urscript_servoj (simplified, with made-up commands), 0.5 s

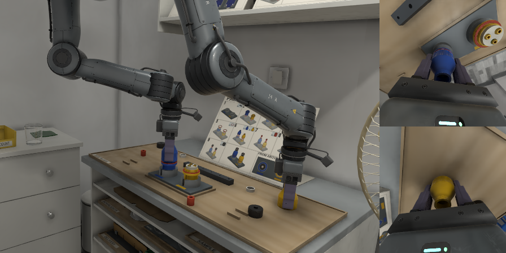R joints 4 16 6 65 -40 -66 -92, 409 -368 29, 0 0 -100, -84 -54 0, 53. L joints -9 -9 -45 85 66 -76 118, 269 -3 91, 0 0 -100, -66 -75 0, 52. Torso joints 705. Base. Camera -390 -792 398, 67 71 -20, 73 -68 6
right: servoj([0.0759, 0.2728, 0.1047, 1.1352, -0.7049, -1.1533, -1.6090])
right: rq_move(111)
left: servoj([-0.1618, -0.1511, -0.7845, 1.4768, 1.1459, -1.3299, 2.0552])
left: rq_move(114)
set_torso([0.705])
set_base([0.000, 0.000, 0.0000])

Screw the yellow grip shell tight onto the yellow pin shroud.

right: servoj([0.0768, 0.2737, 0.1029, 1.1324, -0.7027, -1.1507, -1.6100])
right: rq_move(138)
left: servoj([-0.1273, -0.0125, -0.8707, 1.5417, 0.8029, -1.4236, 1.7422])
left: rq_move(141)
